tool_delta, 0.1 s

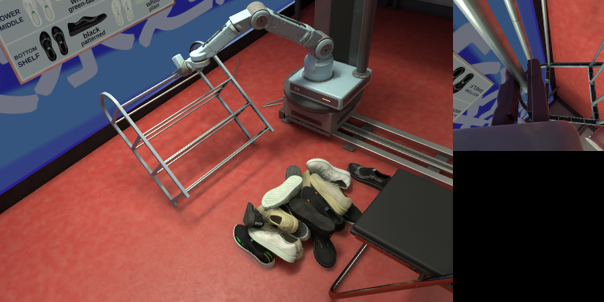R -368 1100 1794, -73 61 31, 45 77 -45, 9. Base. Camera 1593, -7 67 74, 99 10 0

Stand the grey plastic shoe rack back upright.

R486503472498498498491 B500500500
